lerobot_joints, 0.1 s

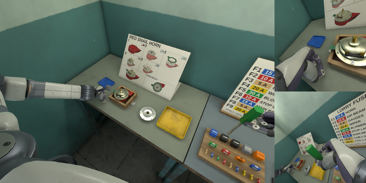R joints 57 87 -81 121 10 11 141, 475 -220 261, 8 95 -31, 100 -8 0, 11, tips 15 28 124, 15 64 125, 7 45 63, -10 43 56, -22 42 51. L joints 62 74 -102 101 22 -42 109, 510 433 0, 12 -17 -98, -81 -58 0, 0, tips 18 -36 106, 19 -53 108, 7 -43 66, -10 -41 60, -22 -40 54. Torso joints 775. Base. Head 24 48. Camera 122 32 645, 61 27 -74, 41 -91 0
{"right_j1.pos": 56.9, "right_j2.pos": 87.3, "right_j3.pos": -80.8, "right_j4.pos": 121.4, "right_j5.pos": 10.2, "right_j6.pos": 11.2, "right_j7.pos": 141.5, "right_grip.pos": 12, "right_thumb_x.pos": 14.9, "right_thumb_y.pos": 28.1, "right_thumb_z.pos": 123.8, "right_index_x.pos": 15.1, "right_index_y.pos": 64.0, "right_index_z.pos": 125.1, "right_middle_x.pos": 6.9, "right_middle_y.pos": 45.0, "right_middle_z.pos": 63.2, "right_ring_x.pos": -10.0, "right_ring_y.pos": 43.1, "right_ring_z.pos": 55.9, "right_little_x.pos": -22.0, "right_little_y.pos": 42.0, "right_little_z.pos": 50.5, "left_j1.pos": 62.3, "left_j2.pos": 73.6, "left_j3.pos": -102.0, "left_j4.pos": 101.4, "left_j5.pos": 21.6, "left_j6.pos": -41.6, "left_j7.pos": 109.1, "left_grip.pos": 0, "left_thumb_x.pos": 17.7, "left_thumb_y.pos": -35.6, "left_thumb_z.pos": 106.4, "left_index_x.pos": 18.9, "left_index_y.pos": -53.2, "left_index_z.pos": 107.8, "left_middle_x.pos": 6.7, "left_middle_y.pos": -43.4, "left_middle_z.pos": 66.4, "left_ring_x.pos": -9.7, "left_ring_y.pos": -41.3, "left_ring_z.pos": 59.9, "left_little_x.pos": -21.5, "left_little_y.pos": -40.3, "left_little_z.pos": 54.2, "t1.pos": 775.4, "forward.pos": 0.0, "left.pos": 0.0, "turn_left.pos": 0.0, "pan.pos": 24.0, "tilt.pos": 48.0}

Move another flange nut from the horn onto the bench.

{"right_j1.pos": 56.9, "right_j2.pos": 87.3, "right_j3.pos": -80.7, "right_j4.pos": 121.4, "right_j5.pos": 10.3, "right_j6.pos": 11.2, "right_j7.pos": 141.4, "right_grip.pos": 0, "right_thumb_x.pos": 16.1, "right_thumb_y.pos": 40.2, "right_thumb_z.pos": 120.4, "right_index_x.pos": 17.0, "right_index_y.pos": 51.8, "right_index_z.pos": 121.7, "right_middle_x.pos": 6.9, "right_middle_y.pos": 45.1, "right_middle_z.pos": 63.2, "right_ring_x.pos": -10.1, "right_ring_y.pos": 43.3, "right_ring_z.pos": 55.8, "right_little_x.pos": -21.6, "right_little_y.pos": 42.1, "right_little_z.pos": 50.4, "left_j1.pos": 62.0, "left_j2.pos": 73.4, "left_j3.pos": -101.9, "left_j4.pos": 101.0, "left_j5.pos": 21.2, "left_j6.pos": -41.4, "left_j7.pos": 109.5, "left_grip.pos": 0, "left_thumb_x.pos": 18.2, "left_thumb_y.pos": -38.1, "left_thumb_z.pos": 105.2, "left_index_x.pos": 19.0, "left_index_y.pos": -50.5, "left_index_z.pos": 106.3, "left_middle_x.pos": 6.6, "left_middle_y.pos": -43.4, "left_middle_z.pos": 66.3, "left_ring_x.pos": -9.7, "left_ring_y.pos": -41.3, "left_ring_z.pos": 59.7, "left_little_x.pos": -21.3, "left_little_y.pos": -40.4, "left_little_z.pos": 54.2, "t1.pos": 775.4, "forward.pos": 0.1, "left.pos": 0.0, "turn_left.pos": 0.0, "pan.pos": 23.9, "tilt.pos": 48.0}
